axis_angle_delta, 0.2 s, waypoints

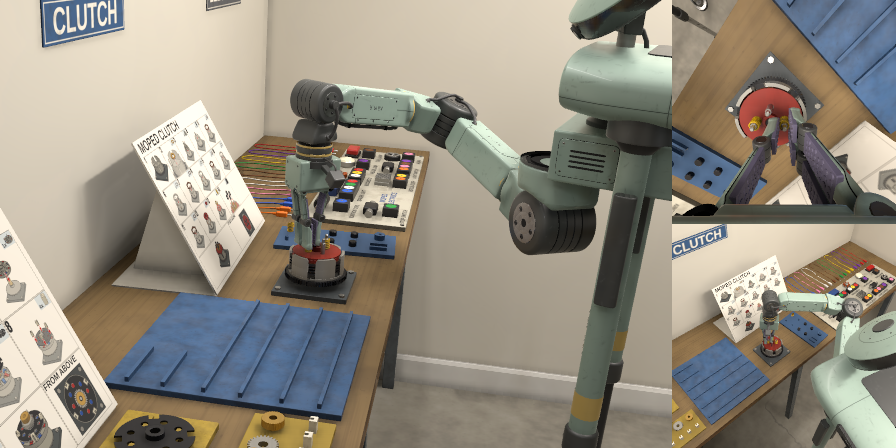R 626 113 920, 0 0 -100, 51 86 0, 11. Base. Camera -13 1371 1426, 40 -86 -32, -89 -44 6

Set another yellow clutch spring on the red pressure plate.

position: 0.0 0.0 0.0; gripper: 1.6
base: 0.0 0.0 0.0
